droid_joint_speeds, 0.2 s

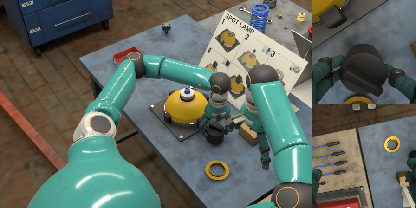R joints 151 49 -87 89 127 -96 -17, 439 -21 320, 0 0 -100, 0 100 0, 126, tips 0 -75 146, 12 74 147, -12 74 147. L joints 93 72 -61 102 -90 90 26, 521 250 53, 1 -1 -100, 90 -44 1, 55, tips 0 36 145, 12 -36 146, -12 -36 147. Torso joints 390. Base. Camera -66 -562 1193, 28 65 -71, 90 -43 -3

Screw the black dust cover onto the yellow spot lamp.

[0.00, 0.00, 0.00, 0.00, 0.00, 0.00, 0.00, 0.00, 0.000, 0.000, 0.000, 0.000, 0.000, 0.000, 0.000, 0.000, 0.000, 0.23, 0.09, 0.14, -0.01, 0.20, 0.29, 1.26, 0.68, 0.000, 0.000, 0.000, 0.000, 0.000, 0.000, 0.000, 0.000, 0.000, 0.000, 0.000, 0.000, 0.00]
